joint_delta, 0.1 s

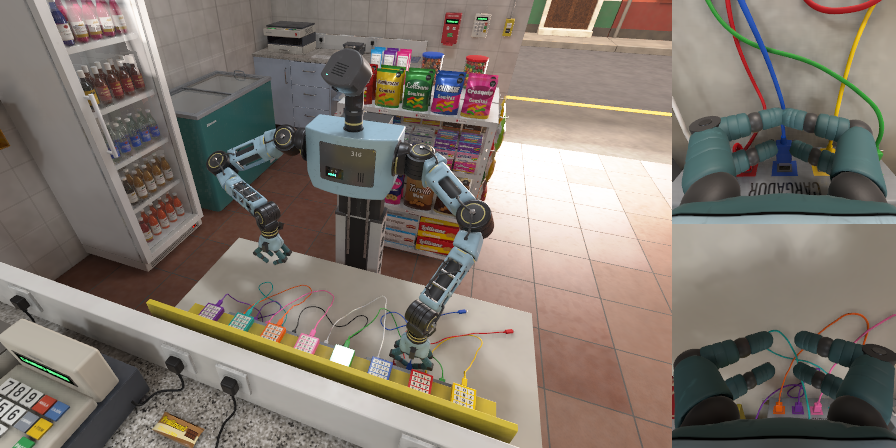R joints 38 66 -71 132 56 -83 -26, 311 -213 95, 0 -1 -100, -2 100 -1, 18, tips 19 -17 109, 19 17 109, -19 17 109, -19 -17 109. L joints 78 50 -117 75 91 -53 -65, 495 344 20, 1 0 -100, 3 100 0, 0, tips 19 4 107, 19 -6 108, -19 -13 107, -19 13 107. Torso joints 784. Base. Camera 1144 341 1013, -75 -27 -61, -35 94 0

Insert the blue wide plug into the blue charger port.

R500500500500500500500501t500499500i500500500m500500500r500500500 L495485506475509495489500t500486486i500521476m500522479r500478479 B500500500
